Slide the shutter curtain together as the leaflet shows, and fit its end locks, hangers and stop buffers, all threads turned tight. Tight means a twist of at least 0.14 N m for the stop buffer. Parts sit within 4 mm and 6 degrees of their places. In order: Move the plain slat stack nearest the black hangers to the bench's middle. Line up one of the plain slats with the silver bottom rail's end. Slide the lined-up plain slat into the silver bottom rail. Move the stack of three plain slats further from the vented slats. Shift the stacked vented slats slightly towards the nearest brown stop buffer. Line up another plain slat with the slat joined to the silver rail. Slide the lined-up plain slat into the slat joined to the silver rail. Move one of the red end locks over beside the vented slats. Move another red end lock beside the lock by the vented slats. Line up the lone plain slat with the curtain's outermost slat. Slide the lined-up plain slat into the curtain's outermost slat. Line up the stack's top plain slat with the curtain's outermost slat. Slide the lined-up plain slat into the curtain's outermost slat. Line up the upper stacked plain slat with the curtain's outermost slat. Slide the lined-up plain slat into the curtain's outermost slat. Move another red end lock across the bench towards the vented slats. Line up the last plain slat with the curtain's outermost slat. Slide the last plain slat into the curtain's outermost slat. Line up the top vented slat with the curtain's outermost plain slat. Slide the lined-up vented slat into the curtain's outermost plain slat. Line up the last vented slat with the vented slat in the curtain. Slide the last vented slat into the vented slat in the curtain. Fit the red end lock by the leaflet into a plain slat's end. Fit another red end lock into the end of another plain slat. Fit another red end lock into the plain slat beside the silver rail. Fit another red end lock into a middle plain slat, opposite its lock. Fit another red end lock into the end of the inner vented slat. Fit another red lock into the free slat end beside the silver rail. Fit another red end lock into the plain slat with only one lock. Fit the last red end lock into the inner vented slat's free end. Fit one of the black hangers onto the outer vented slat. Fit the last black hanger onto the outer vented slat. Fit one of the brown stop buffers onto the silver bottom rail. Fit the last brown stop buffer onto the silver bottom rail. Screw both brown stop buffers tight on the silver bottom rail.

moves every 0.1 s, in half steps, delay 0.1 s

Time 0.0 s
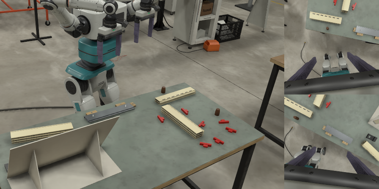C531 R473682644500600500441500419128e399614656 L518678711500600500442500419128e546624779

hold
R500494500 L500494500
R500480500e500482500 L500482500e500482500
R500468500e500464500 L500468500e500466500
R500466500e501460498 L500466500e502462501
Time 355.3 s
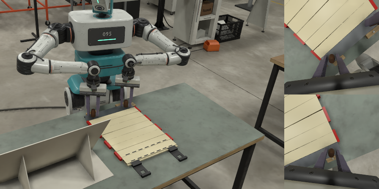C531 R457747609500600500403500477035e385670591 L499748637499600500403499478035e569681664

R500500500500384500500 L500500500500384500500
R500500500500384500500 L500500500500384500500
R498500500500384500500 L500500500500384500500
R500500500500394500500 L500500500500394500500e497522506
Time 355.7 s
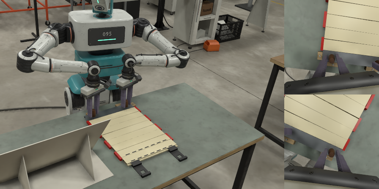C531 R457747609500600500456500410035e385667590 L499748637500600499455500411035e568686665

R500500500500410500500 L500500500500410500500
R500500500500440500500 L500500500500442500500
L498500500500476500500
R500500498498496500500 L500500500500494500500
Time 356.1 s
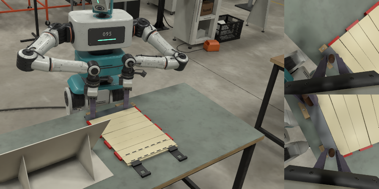C531 R457747609500600500511500401035e386666590 L499748637500600500509500400035e568689666

hold
R500500500500500500473 L500502500500500500473
hold
L500500500
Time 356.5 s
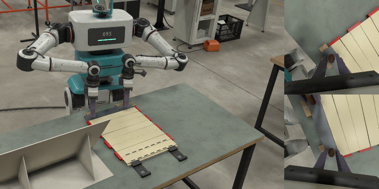C531 R457747609500600500511500401034e386666590 L499748637500600500511500401035e568689666

hold
hold
R502500502500520500500 L502500502500520500500
R502500504500552500500e506500499 L502500504500552500500
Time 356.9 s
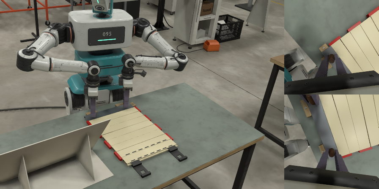C531 R457747609500600500509500400025e386666590 L499748637500600500509500400025e568689666

R502500504500580500500 L502500504500582500500
R502500504502602500500 L502500504500602500500e507470493
R502500504502614500500 L502500504500614500500
R502500504500616500500 L502500504500618500500
